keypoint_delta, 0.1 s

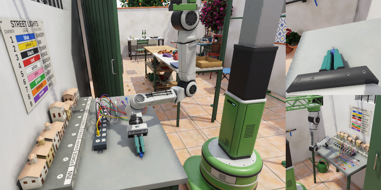R -28 542 650, 15 57 -81, -98 0 -19, 11. Base. Camera 562, -1 38 92, 100 3 0

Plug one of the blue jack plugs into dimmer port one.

R498482502490505500511504504 B500500500
